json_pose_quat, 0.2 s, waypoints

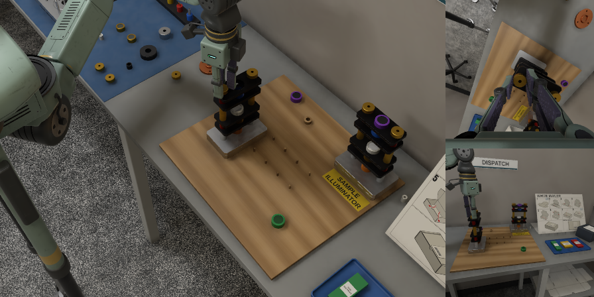R 575 -177 1020, 0 0 -100, 92 40 0, 25. Base. Camera 35 -824 1909, 38 46 -80, 76 -65 -1
{"arm": {"position": [0.575, -0.177, 1.020], "rotation": [0.001, -0.548, -0.837, 0.002], "gripper": 0.025}, "base": [0.000, 0.000, 0.000]}

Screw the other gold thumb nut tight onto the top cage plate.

{"arm": {"position": [0.575, -0.178, 1.019], "rotation": [0.002, -0.545, -0.838, 0.000], "gripper": 0.037}}
